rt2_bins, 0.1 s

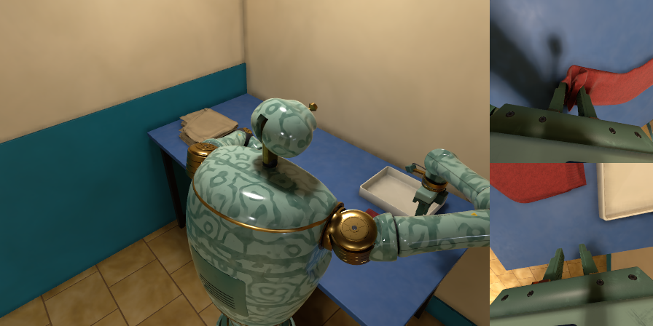R 479 -329 979, 0 0 -100, 98 -17 0, 30. L 306 3 818, 13 -25 -96, 42 -86 28, 22. Base. Camera -451 -370 1778, 61 52 -61, 63 -78 -4

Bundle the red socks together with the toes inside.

0 128 128 128 128 128 128 186 128 128 128 128 128 128 211 128 128 128
